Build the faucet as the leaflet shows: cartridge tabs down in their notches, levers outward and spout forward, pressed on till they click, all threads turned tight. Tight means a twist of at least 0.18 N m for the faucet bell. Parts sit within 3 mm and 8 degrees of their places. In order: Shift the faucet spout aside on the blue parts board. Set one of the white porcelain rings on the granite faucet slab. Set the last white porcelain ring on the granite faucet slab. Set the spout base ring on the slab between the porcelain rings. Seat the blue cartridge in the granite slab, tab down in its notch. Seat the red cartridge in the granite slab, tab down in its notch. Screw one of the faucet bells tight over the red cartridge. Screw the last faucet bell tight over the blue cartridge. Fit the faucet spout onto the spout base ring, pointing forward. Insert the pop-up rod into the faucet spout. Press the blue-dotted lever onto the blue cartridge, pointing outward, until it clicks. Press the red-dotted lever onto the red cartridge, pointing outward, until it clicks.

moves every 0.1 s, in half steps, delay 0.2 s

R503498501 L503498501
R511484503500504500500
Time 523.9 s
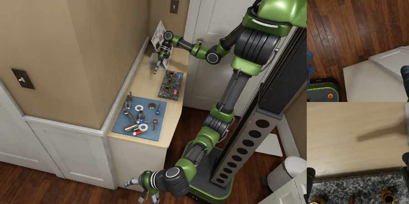C546 R516715553478597506526500596126t500425646i512574647m488574647e608665522 L497714318472596492416480551126t500575645i512426647m488426647e579672382

R526460507501508502500
R551438517502518504500
R582426523505526506500
R608428530505534506500
R623434534506540508500
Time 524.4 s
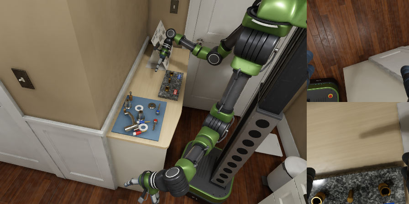C546 R520709555477597508532500595126t500425646i512574647m488574647e610667522 L497714318472596492416480551126t500575645i512426647m488426647e579672382

R632444538505542506500
R634454539505542506500
R637462540505542506500
R637468540508542507500
R640472541508542507500
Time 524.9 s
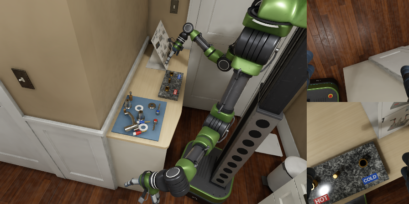C546 R544697562476595518556498583126t500425646i512574647m488574647e627673514 L497714318472596492416480551126t500575645i512426647m488426647e579672382

R640476541508542507500
R643480542505542506500
R643484542505542506500
R640490541507542505500
R638494542507542505500
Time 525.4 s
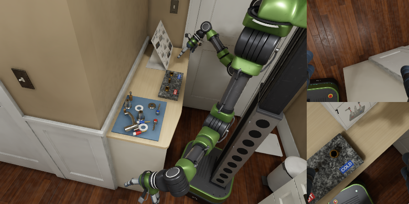C546 R571692570477593529577499564126t500425646i512574647m488574647e643675502 L497714318472596492416480551126t500575645i512426647m488426647e579672382

R624500536507536505500
R603506530506530504500
R572508522504520503500
hold
hold
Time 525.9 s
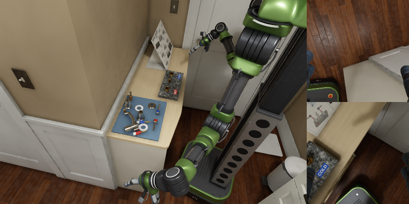C546 R594691577481591537590500544126t500425646i512574647m488574647e648674490 L497714318472596492416480551126t500575645i512426647m488426647e579672382

hold
R503502501
hold
B500499501
B502490509
B507476521
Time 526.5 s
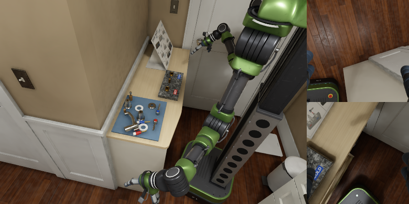C546 R599692579483591539592500540126t500425646i512574647m488574647e648674488 L497714318472596492416480551126t500575645i512426647m488426647e579672382

B512461535
B515450545
B517443551
B517443551
B515450545
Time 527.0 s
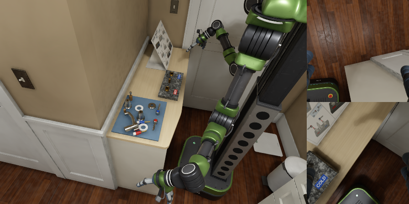C546 R588692591479591537587500549126t500425646i512574647m488574647e646674503 L514714321473596489411479542126t500575645i512426647m488426647e588672392

B511462535
B507477522
hold
hold
hold
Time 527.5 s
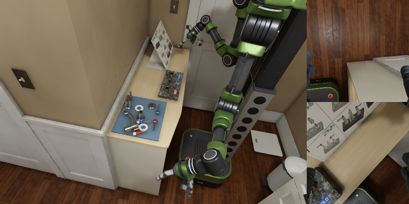C546 R573693606475591533580501560126t500425646i512574647m488574647e641674527 L533713329474596485407480530126t500575645i512426647m488426647e598672408

hold
hold
hold
R502482516505502505500 L492496525493508498500t500493500i500507500m500507500 B500500500
R503460522515506509500 L480502538486518495500t500488500i500512500m500512500
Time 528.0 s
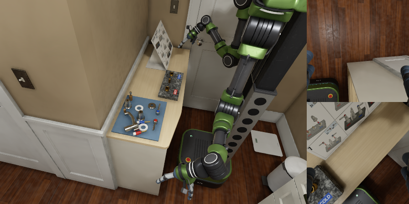C546 R573692603475591534580500560126t500425646i512574647m488574647e641674526 L533714326474596486407479530126t500575645i512426647m488426647e598672408

R503434536525510517500 L470506555472534488500t500488500i500511500m500511500
R504424549529512520500 L465508566459550483500t500489500i500511500m500511500
R503434555529512520500 L459506576448562480500t500489500i500511500m500511500
R503452553525510517500 L458506582443570477500t500489500i500511500m500511500
R501474539517506512500 L457506585443574477500t500489500i500511500m500511500
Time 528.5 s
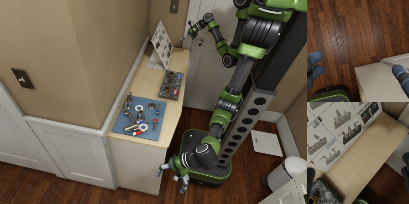C546 R572683610469584546583500556126t500425646i512574647m488574647e640674526 L528715335477594476413492549102t500560646i512441647m488441647e599673413

L459506584445576476500t500489500i500511500m500511500
L458508582449578477500t500489500i500511500m500511500
L460510580451578477500t500489500i500511500m500511500
R504498499 L458510580453580476500t500489500i500512500m500512500
L460510580453580476500t500491498i500507499m500507499
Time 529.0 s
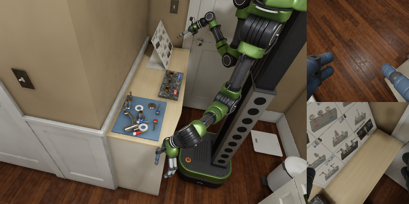C546 R572678616466577554585500553126t500425646i512574647m488574647e640674526 L519716351473584453450529581068t500543646i512458647m488458647e602675424

L458508580455582476500t500497500i500502500m500502500
L460510580457582476500t500492499i500506499m500506499
L458508580457582476500t500480495i500516497m500516497
L460510580459582475500t500495499i500505499m500505499
L460510580461584475500t500507501i500496501m500496501
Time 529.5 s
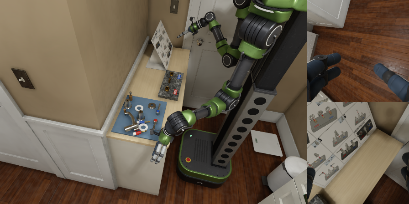C546 R572678616466577554585500553126t500425646i512574647m488574647e640674526 L511718365460574447498557582049t500533645i512467646m488467646e605675428

L457510578460584473500i500492502m500492502
L457510578462584472500
L455510579462584472500
L455510579464582470500
L455510579463582468500
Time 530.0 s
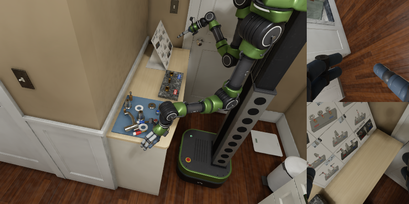C546 R572678616466577554585500553126t500425646i512574647m488574647e640674526 L502720381444569455549572549047t500532645i512469647m488469647e605675429

L454508581463582466500
L454510581465582465500
L452508582464582463500
L452510582465580459500
L452510582465578457500
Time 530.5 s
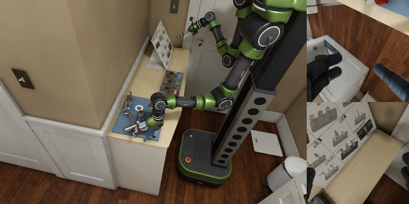C546 R572678616466577554585500553126t500425646i512574647m488574647e640674526 L491722398438574473578561488048t500533645i512468647m488468647e598675429

L450510582466576453500
L450510582465572449500
L450510582466570445500
L454512579467566440500
L456514573468558438500
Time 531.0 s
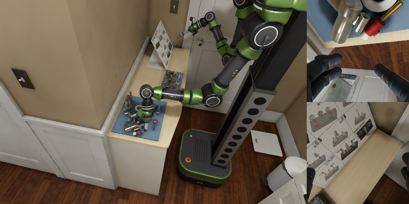C546 R572678616466577554585500553126t500425646i512574647m488574647e640674526 L482725415452586483572527436048t500533645i512468647m488468647e584672431

L465514558474546445500
L473512542480530453500
L485508524489516470500
hold
hold
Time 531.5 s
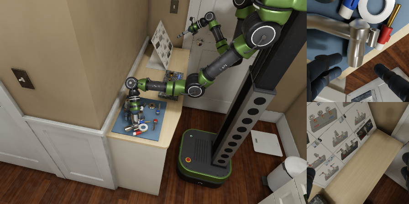C546 R572678616466577554585500553126t500425646i512574647m488574647e640674525 L475728427479595478550491414048t500533645i512468647m488468647e562663439

hold
hold
hold
hold
L499520494500502500500
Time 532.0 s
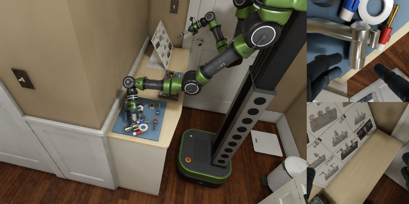C546 R572678616466577554585500553126t500425646i512574647m488574647e640674525 L474729428485596476547486413048t500533645i512468647m488468647e557660441

L495540489
L494558485
L492562483
L495556487
L496544491
L501528494
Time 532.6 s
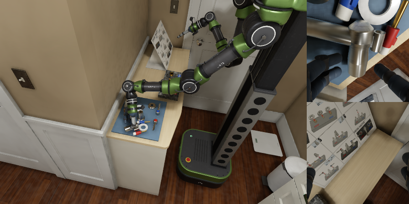C546 R572678616466577554585500553126t500425646i512574647m488574647e640674525 L473736426485596476546486412048t500533645i512468647m488468647e554657441

hold
hold
L505508497498500500500i500498501
hold
hold
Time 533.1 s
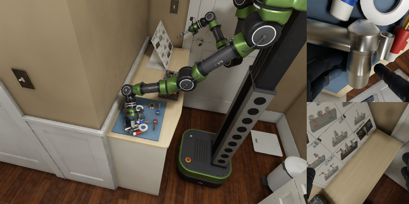C546 R573678616466577554585500553126t500425646i512574647m488574647e640674525 L472741425484596477546486412047t500533645i512469646m488468647e550654441

Li500497502
L505504497t500492501i500506502m500509500
L506502499t500488500i500510501m500512500
L506502499t500488500i500511501m500513500
Lt500500499i500511501m500507500
Lt500492498i500502500m500506498
Lt500476490i500512495m500517493
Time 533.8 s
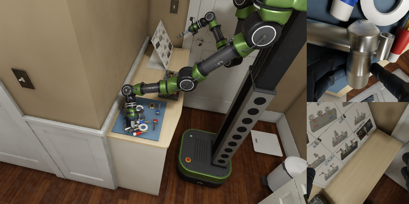C546 R572678616466577554585500553126t500425646i512574647m488574647e640674525 L472742425484596476546486412032t500526646i512477646m488477647e550654441

Lt500463481i500522490m500526488
Lt500461478i500526488m500530486
Lt500463480m500531486
Lt500464481i500527489
L504496499
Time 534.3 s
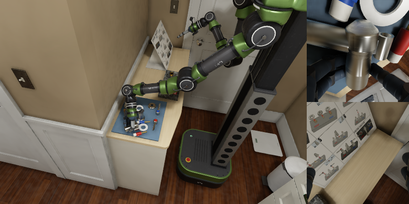C546 R572678616466577554585500553126t500425646i512574647m488574647e640674525 L472742425484596476546486412028t500523644i512478646m488478646e550654441

L504480499
L504458499
L502426500t500466483i500526489m500530487
L500402500500504500500t500472488i500522492m500526490
L499390502500516500500t500474489i500522491m500525490
L493384506502530500500t500471487i500525489m500529488
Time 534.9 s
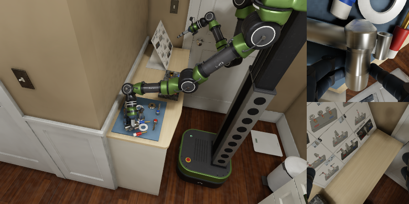C546 R572678616466577554585500553126t500425646i512574647m488574647e640674525 L472737425484596476546486412028t500522644i512477646m488477646e553657440

L481394515502540501500t500468484i500528487m500532486
L464410523502544501500t500467483i500530486m500533485
L448454533502546501500
L442502539500548502500
L443548537502548501500
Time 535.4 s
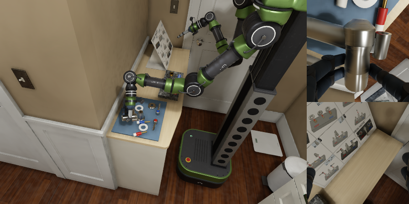C546 R572678616466577554585500553126t500425646i512574647m488574647e640674525 L470719427480596479532486406027t500521643i512477647m488477647e561662440

L454576530502548501500
L468590520502546501500
L481592513502544501500
L492580508502536501500
L499562504502528501500
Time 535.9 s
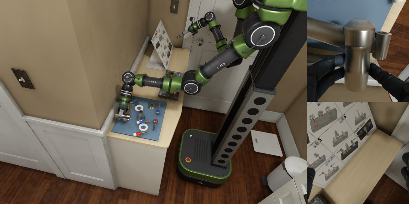C546 R572678616466577554585500553126t500425646i512574647m488574647e640674525 L458725434474596488498487401027t500521643i512477647m488477647e557659441

L502538501
hold
hold
hold
Lt500468485i500530485
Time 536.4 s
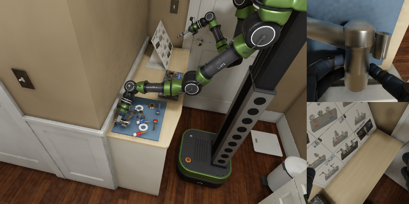C546 R572678616466577554585500553126t500425646i512574647m488574647e640674525 L457737435471595493480487403027t500521643i512477647m488477647e558660440

hold
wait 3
L504494499
hold
hold
hold
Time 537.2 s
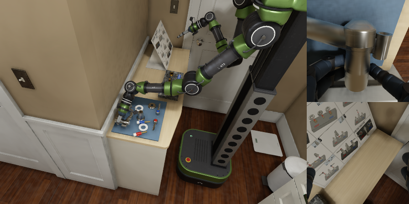C546 R572678616466577554585500553126t500425646i512574647m488574647e640674525 L457737435471595494480487403027t500522643i512477646m488477646e558660440

L502502500504502493500
L500506500507502488500
L498512499512502481500
L497516497515502478500
L497518495515502478500
L499516496512502483500
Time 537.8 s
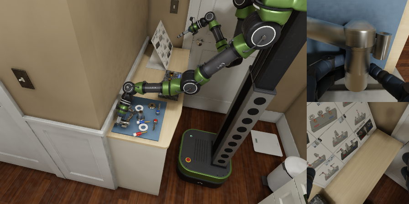C546 R572678616466577554585500553126t500425646i512574647m488574647e640674525 L457739435477597497478492403027t500522643i512477646m488477646e555658440

hold
hold
hold
Lt500468485i500531484m500533484
hold
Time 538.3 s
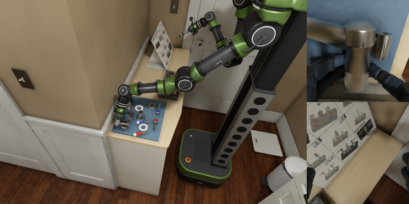C546 R572678616466577554585500553126t500425646i512574647m488574647e640674525 L456742434486599503477500403027t500522643i512477646m488477646e548652439

hold
hold
hold
L502494500501500498500
hold
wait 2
